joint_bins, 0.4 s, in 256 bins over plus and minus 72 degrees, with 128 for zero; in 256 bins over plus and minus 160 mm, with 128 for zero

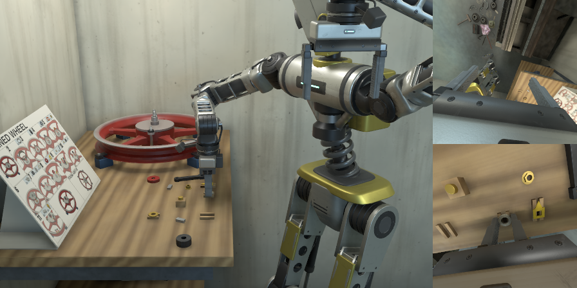R joints 47 57 -71 127 -118 89 96, 315 -206 20, 0 0 -100, -50 -86 0, 27. L joints 161 60 -126 95 -55 115 -86, 340 350 433, 0 0 -100, 89 -46 0, 110. Torso joints 465. Base. Camera 930 961 616, -46 -83 -32, -87 49 -1

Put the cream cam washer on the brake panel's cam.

130 130 131 131 132 130 128 39 128 128 128 128 128 128 128 255 128 128 128 128
